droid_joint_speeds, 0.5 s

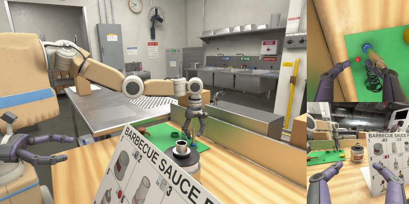R joints 2 -8 -39 113 -27 -40 98, 337 153 203, 47 86 -20, 88 -48 0, 75, tips 0 -46 146, 0 45 146. L joints 42 41 39 39 -18 -94 37, 352 691 47, 0 0 -100, -29 -96 0, 35, tips 0 26 146, 0 -26 146. Torso joints 571. Camera 806 59 436, -73 63 -28, 66 75 -5

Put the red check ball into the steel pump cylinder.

[0.00, 0.00, 0.00, 0.00, 0.00, 0.00, 0.00, 0.41, 0.000, 0.000, 0.000, 0.000, 0.000, 0.000, 0.00, 0.02, -0.05, -0.16, 0.05, 0.16, -0.03, 0.82, 0.000, 0.001, 0.000, 0.000, 0.001, -0.001, 0.000]
